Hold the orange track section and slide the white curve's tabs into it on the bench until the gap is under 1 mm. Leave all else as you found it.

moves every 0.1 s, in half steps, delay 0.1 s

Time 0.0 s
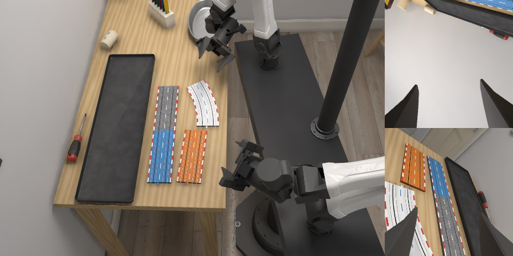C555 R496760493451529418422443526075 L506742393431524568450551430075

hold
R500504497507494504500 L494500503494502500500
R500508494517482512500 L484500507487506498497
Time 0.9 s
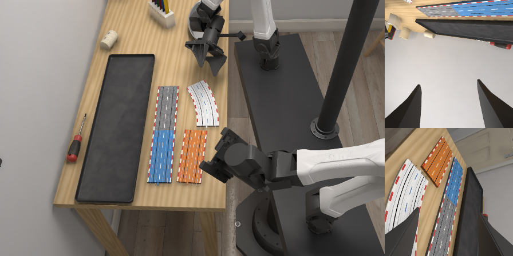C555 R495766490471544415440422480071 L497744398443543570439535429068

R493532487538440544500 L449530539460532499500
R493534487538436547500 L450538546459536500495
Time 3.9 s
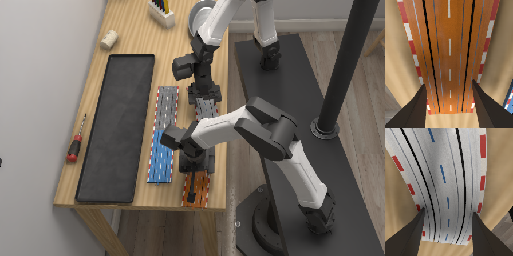C555 R492794477505594467600497507058 L484792407506595532401502512056

R516528499506502492500 L519544482492500491500
R504524475502502496500 L535554473489500485500
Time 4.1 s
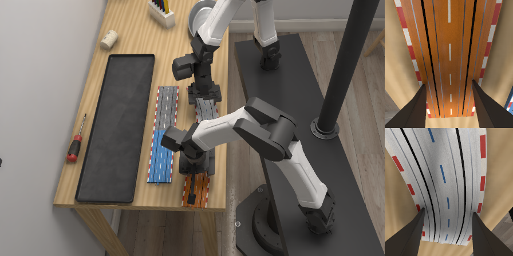C555 R492794477505594468600497506058 L484794407506595532401502512056

R500524462503502497500 L544560465485500481500
R506524462504504496500 L554564458484500480500
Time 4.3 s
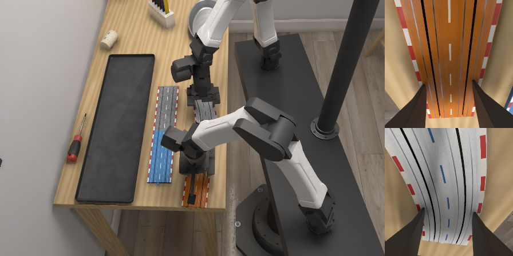C555 R490794473504594467600498505058 L484794406506595532401502512056

R508524465 L557566458482500478500
R510524466504504493500
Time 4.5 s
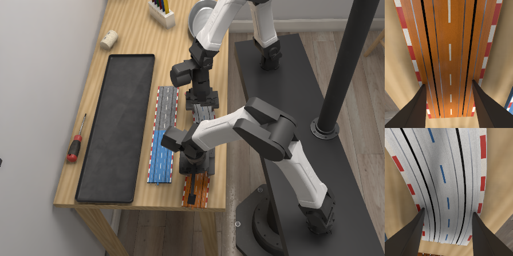C555 R489794469503594467600498503058 L484794406506595531401502512056

R510526469504504493500
R511526471504504493500
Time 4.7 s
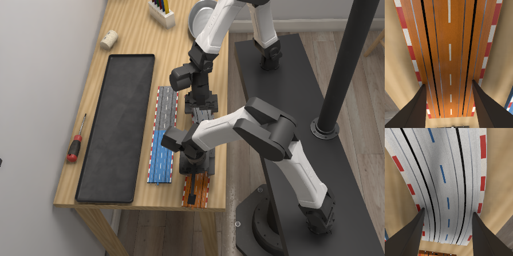C555 R489794467502594467600498502058 L484794406506595531401502512056

R515528478
R516528485506502492500
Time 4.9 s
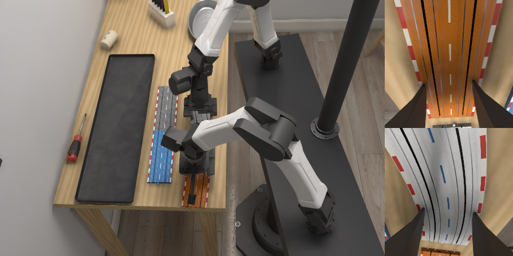C555 R488794463502594467600498500058 L484794406506595531401502512056

R517528495
hold
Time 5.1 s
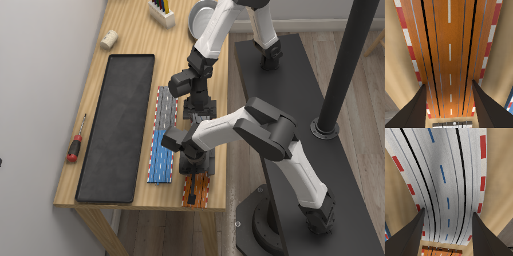C555 R488794461501594467600498499058 L484794406506595531401502512056

hold
R524530499
R529530493506500489500
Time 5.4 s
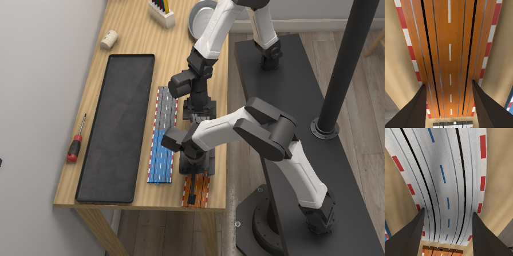C555 R488794460501594467600498499058 L484794406506595531401502512056

R527530485
R526532487
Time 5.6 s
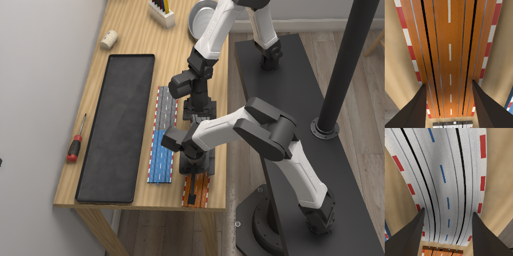C555 R488794459501594467600498499058 L484794406506595531401502512056

R526530492
R526530498
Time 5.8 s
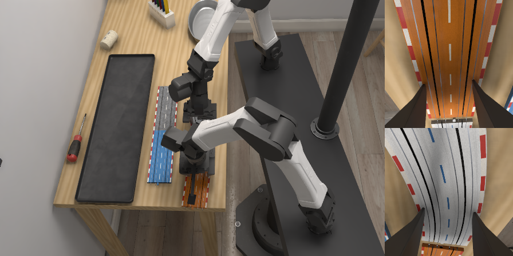C555 R488794457501594467600498498058 L484794406506595531401502512056

R525530501
R525530501505498490500
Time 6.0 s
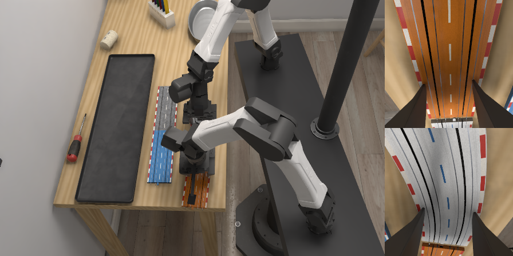C555 R488794457501595468600498498058 L484794406506595531401502512056

hold
hold
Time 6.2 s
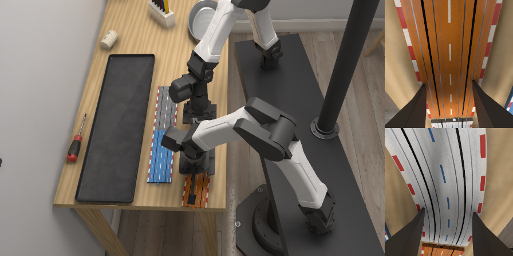C555 R488794456501595468600499498058 L484794406506595531401502512056

R527530500
R528530498505498487500
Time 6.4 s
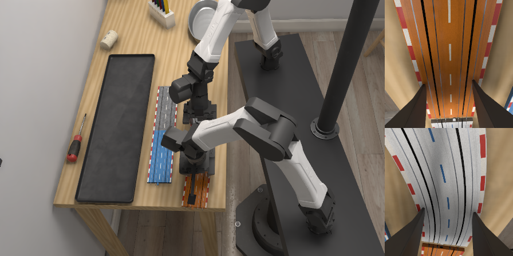C555 R488794456501595468600499498058 L484794406506595531401502512056

R530530497
R527530497
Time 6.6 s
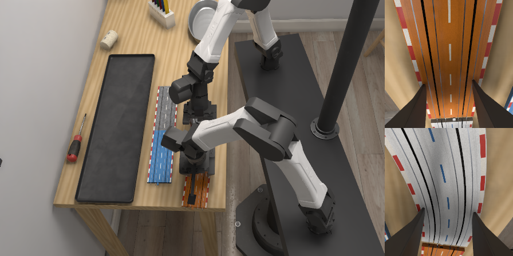C555 R488794456501595468600499498058 L484794406506595531401502512056

R527530502506498489500
R527530502
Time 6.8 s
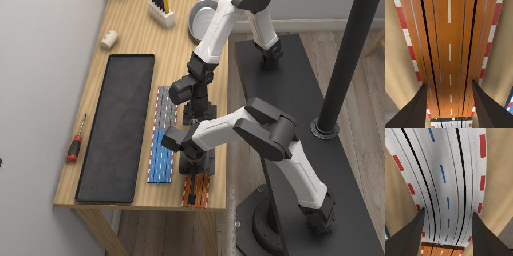C555 R488794455501595469600498498058 L484794406506595531401502512056

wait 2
R527532500 L560564458
R527532497 L564562457481500477500
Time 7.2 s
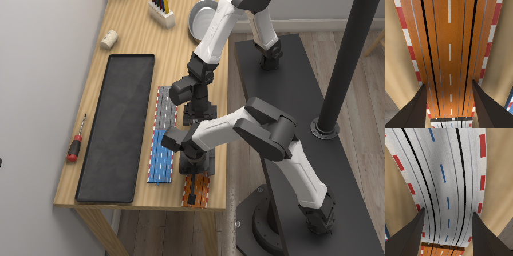C555 R488794455501595469600499498058 L484794406506595531401502512056

R524530491503498489500
R522530485502498490500 L564562457
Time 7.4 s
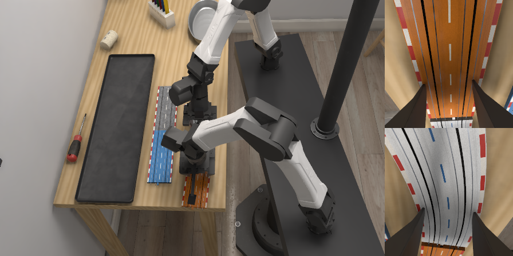C555 R488794455501595469600499498058 L485794406506595532401502512056

R522534471493494490500 L568564464484500474500
R523540451485490490500 L570566470488502473500
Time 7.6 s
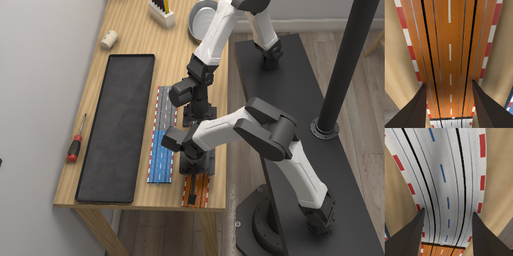C555 R488794454501595469600499498058 L485794406505595532401502512056

R528546430476486489500 L573568479490502471500
R531552413469484488500 L576570484493502469500
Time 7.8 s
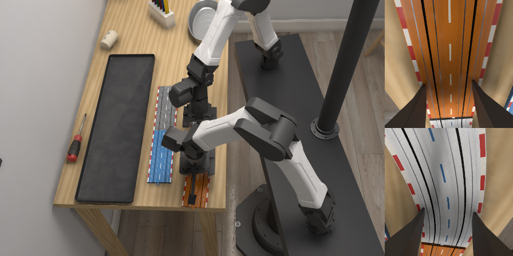C555 R488794453501595469600499498058 L485794407506595532401502512056

R532554411468482486500 L577570486
hold
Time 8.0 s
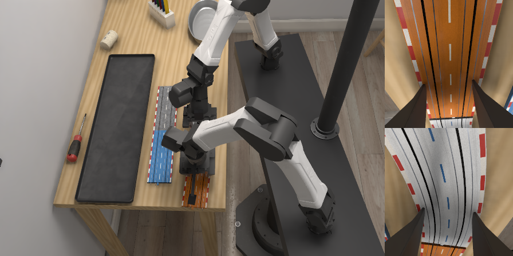C555 R488794453501595468600498498058 L485794407506595532401502513056

hold
R526538454481488491500 L576572470486502470500
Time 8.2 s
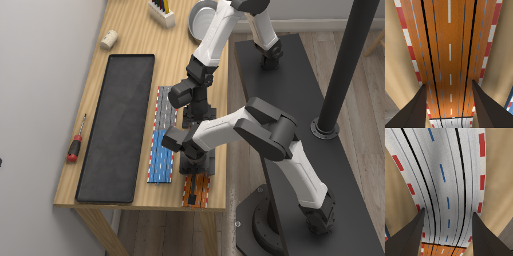C555 R488794453501595469600498498058 L485794407506595532401502512056

R517524489490494493500 L577574456480500470500
R509502497494496497500 L577576450477500469500
R500480500496498501492 L576576446477500469500
R492472518499496501500
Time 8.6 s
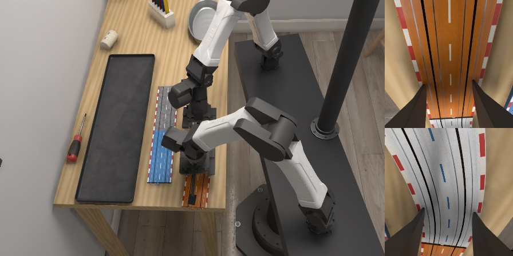C555 R487793453501595469600498498057 L485794406506595531401502512056

R489468538503492500493 L578576449477500469500
R483468549504490502500
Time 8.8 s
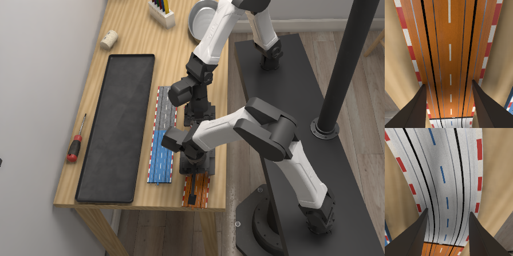C555 R487792456502596471600498500043 L485794406506595531401502512056

R480468554506488503486
R475474573510486505500
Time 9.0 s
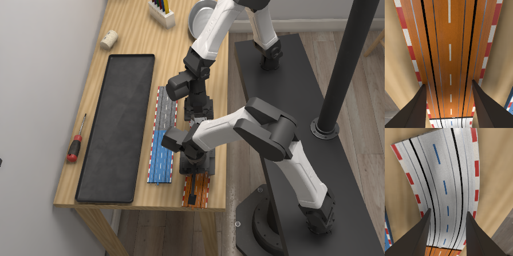C555 R487790460503596473600497502043 L485794406505595532401502512056

R474484595514482503486
R473504609515480502500
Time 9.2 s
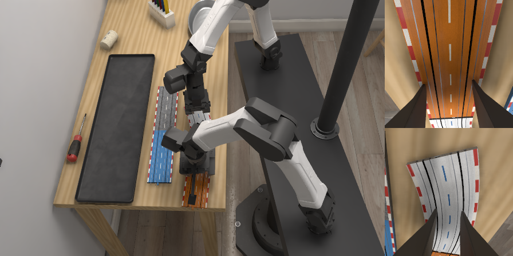C555 R484788469504597477600498508018 L485794406505595532401502512056

R481526605516482499500
R493544575511488498500
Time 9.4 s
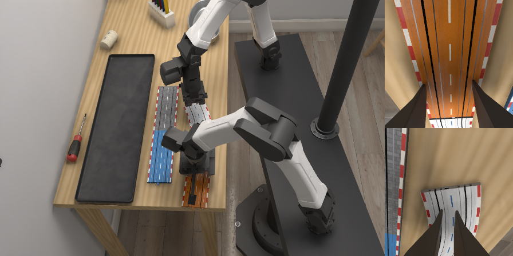C555 R481789479504598482599499515015 L485794406506595532401502512056

R505554531504494496500 L578578446476500468500
R509546489497498497500 L586584442474500467500
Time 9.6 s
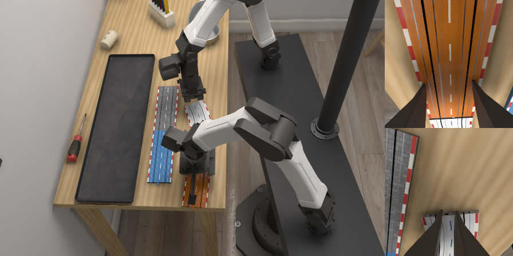C555 R480793485505599485598498518015 L485794406506595532401502512056

R509530459492498497500 L594590443473500462500
R508516438482496495500 L598594453479502460500
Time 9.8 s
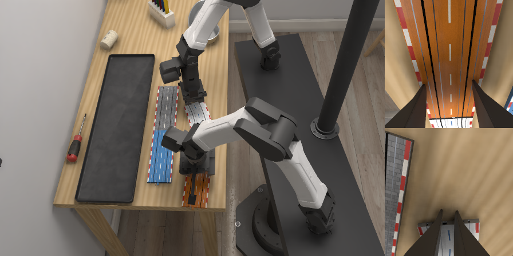C555 R480795484505599485598498518015 L485794406506595531401502512056

R506514415470492495500 L604598468486504458500
R504508387456488494500 L610602483492504456500
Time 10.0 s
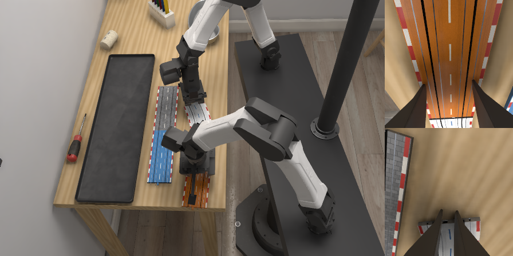C555 R480795483505599485598498518015 L485794406506595532401502512056

R501502357442484496500 L615604497497506453500
R501494327428480496500 L617602514503508453500
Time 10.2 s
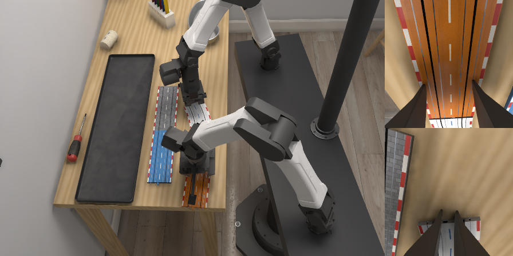C555 R480795483505599485598498518015 L485794407507595532401503512056

R502484299414476495500 L616594531512510454500
R503474271403472495500 L620594550520512454500
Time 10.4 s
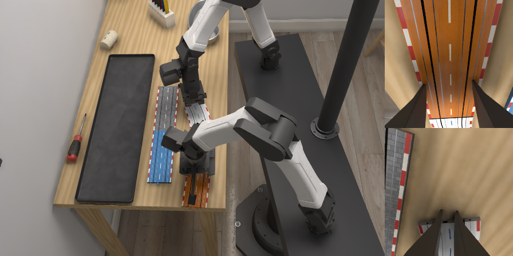C555 R480795482505599484598498518015 L486794407507594532401503513056

R502464250393468496500 L621590565527514453500
R503462251393468496500 L618590568
